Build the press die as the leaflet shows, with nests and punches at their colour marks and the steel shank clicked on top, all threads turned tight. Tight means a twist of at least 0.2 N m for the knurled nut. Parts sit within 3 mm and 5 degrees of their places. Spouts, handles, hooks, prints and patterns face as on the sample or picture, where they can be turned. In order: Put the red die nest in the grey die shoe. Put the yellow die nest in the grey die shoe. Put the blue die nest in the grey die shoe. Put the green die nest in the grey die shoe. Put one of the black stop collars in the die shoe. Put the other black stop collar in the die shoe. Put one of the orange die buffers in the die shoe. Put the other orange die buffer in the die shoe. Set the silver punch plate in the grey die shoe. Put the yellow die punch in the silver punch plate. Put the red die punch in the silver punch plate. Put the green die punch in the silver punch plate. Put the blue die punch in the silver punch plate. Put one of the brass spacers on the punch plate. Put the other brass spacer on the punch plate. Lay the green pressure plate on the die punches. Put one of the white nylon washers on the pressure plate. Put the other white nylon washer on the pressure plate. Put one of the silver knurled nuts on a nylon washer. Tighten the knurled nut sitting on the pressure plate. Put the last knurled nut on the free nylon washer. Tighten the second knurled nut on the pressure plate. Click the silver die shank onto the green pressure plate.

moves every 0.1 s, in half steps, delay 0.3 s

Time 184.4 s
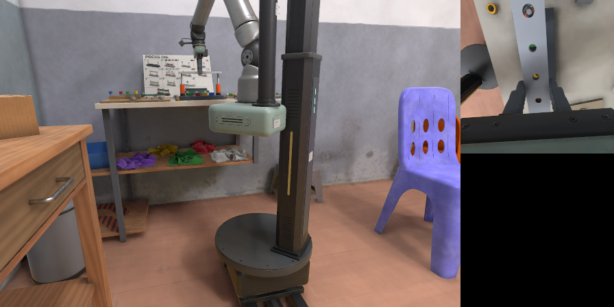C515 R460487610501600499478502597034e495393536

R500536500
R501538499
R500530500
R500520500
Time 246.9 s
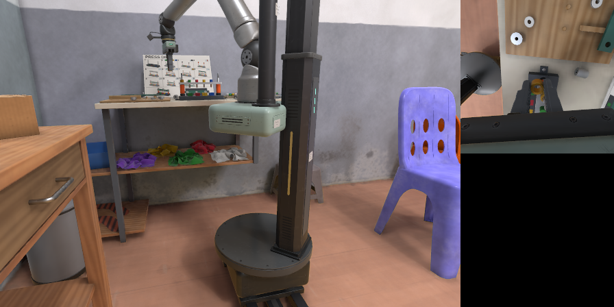C515 R429480598500600500460500592019e493394538

R597488533
R598488534
R595488534
R595494534
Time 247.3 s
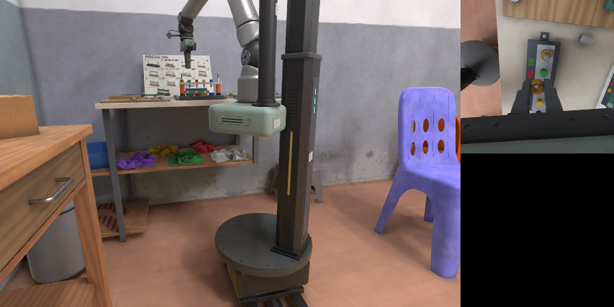C515 R451478605500600500460500592019e504390536

R592500531
R578512526
R561520520
R534522511
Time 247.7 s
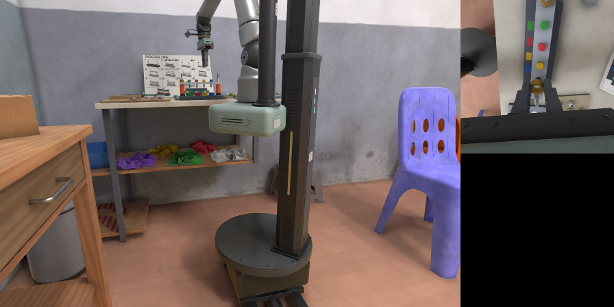C515 R473476613500600500460500592019e511388535

R513520504
R501512501
hold
hold
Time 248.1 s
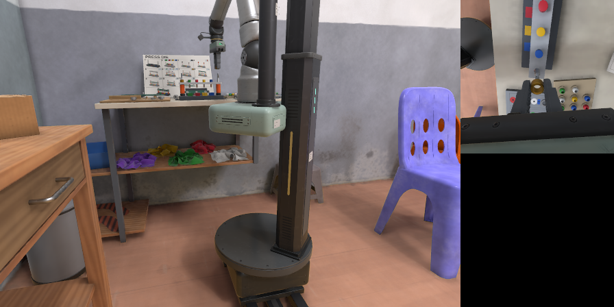C515 R484480616500600500460500592019e512389537

hold
hold
R499506499
R499514499
R499516501
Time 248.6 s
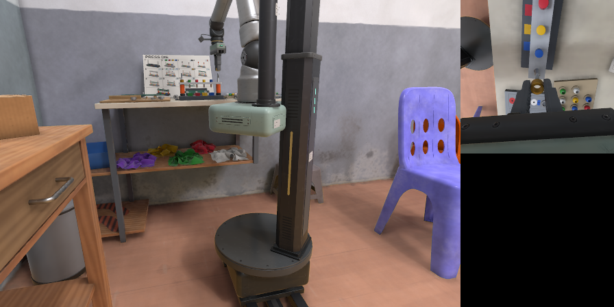C515 R484481616500600500460500592019e512389537

R500514500
R500516500
R500520500
R500526500
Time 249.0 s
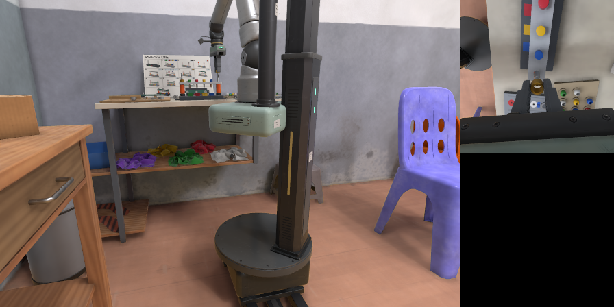C515 R484484616500600500460500592019e512389538

R500528500
R500530500
R500532500
R500526500
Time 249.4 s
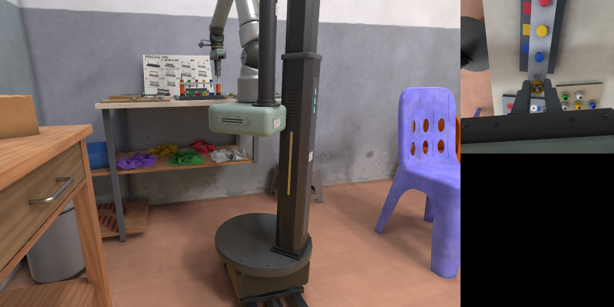C515 R483489616500600500460500592019e511390540

R500518500
R500510500
hold
hold
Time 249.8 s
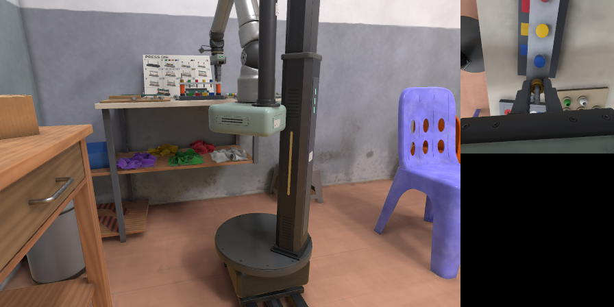C515 R484495616500600500460500592019e510391542

R500500500500500500513
hold
hold
hold
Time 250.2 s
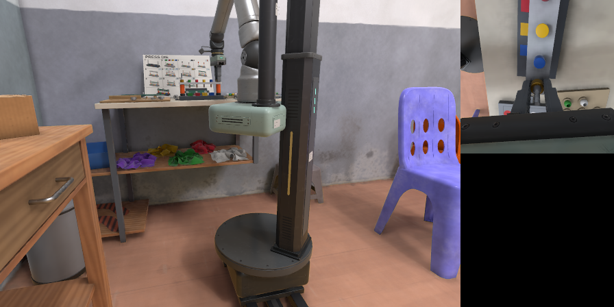C515 R484496616500600500460500592032e510392542

R500494500
R500486500
R497474497
R493464493499500501500
R476456488499502504500
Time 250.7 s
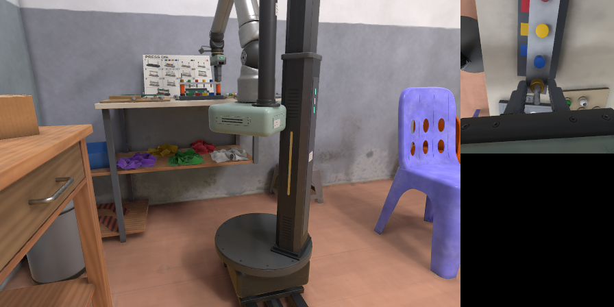C515 R484494616500600500460500592032e510391542

R452452484497504509500
R428458485497506511518
R409470493496506513500
R398482498495506514500
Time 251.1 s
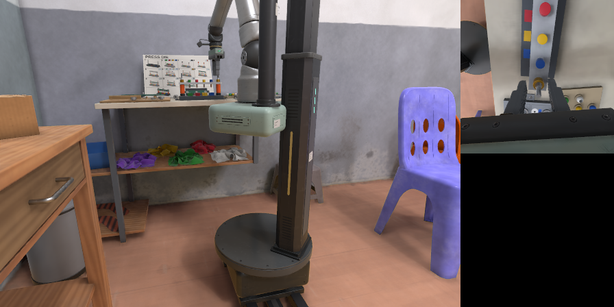C515 R478485614497600499461499592032e511389537

R395492504496506516500e478516529
R397498508497506514500
R397502511496508513500
R394504511496506513500
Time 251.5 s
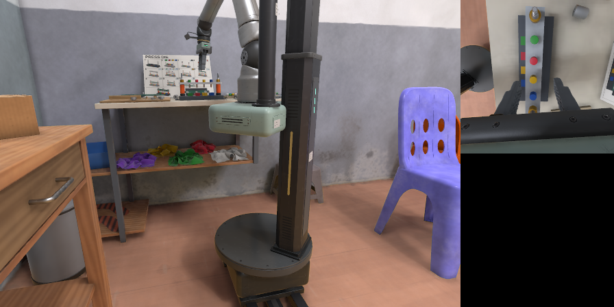C515 R456480613486599496466499594050e506391541

R395504513497506514500
R395504513496506516500
R395504513496506516500
R395502513497506514500
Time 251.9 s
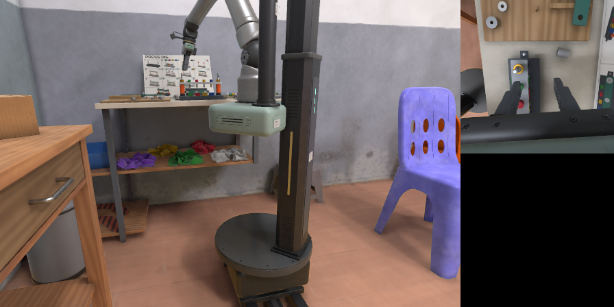C515 R433480616476597495471498596050e497398548

R395502513497508514500
R395504513497508514500
R397508514497506514500
R400516517496506516500
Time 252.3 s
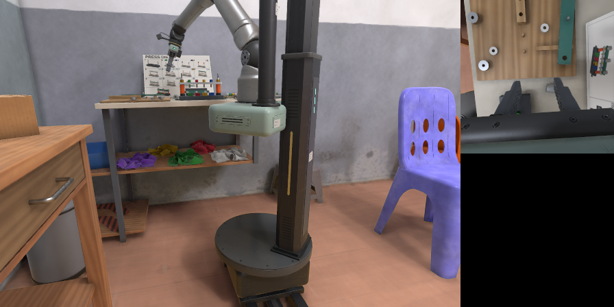C515 R409481618466594493476499597050e487407555

R403528522496506516500
R415544526497506514500
R434562530497506514500
R458568532497506514500
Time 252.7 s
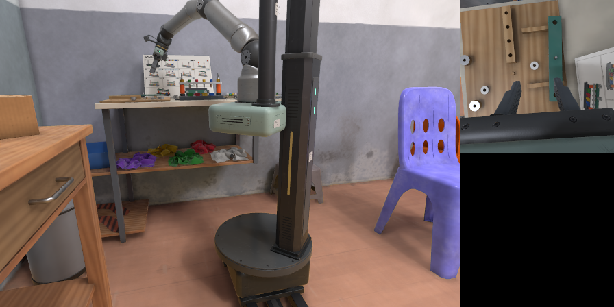C515 R387484622455589492481500598050e475423562

R482566530499506513500
R496550521500504508500
R503532514500504506500
R501518507
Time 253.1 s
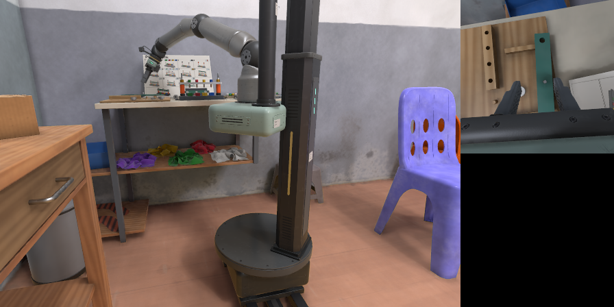C515 R376499628447584492485500599050e470437569

hold
R500502500
hold
hold
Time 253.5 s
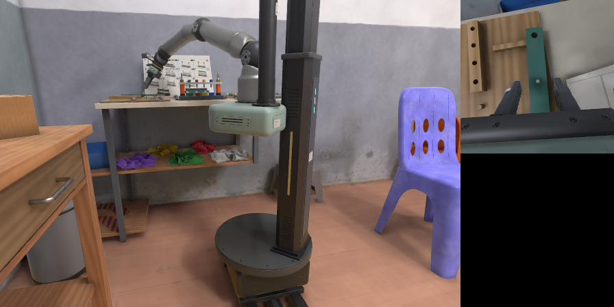C515 R376503630445583493487500599050e470439570

R501506501
R501512501
R500522500
R500530500
R500534500e506514511
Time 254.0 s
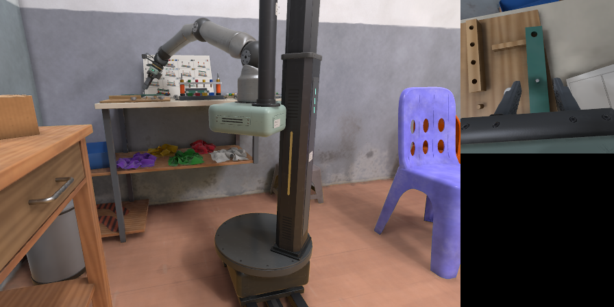C515 R377505631445583493487500599050e471439570

R500532500e507514513
R501524501e500510506
R500516500
hold
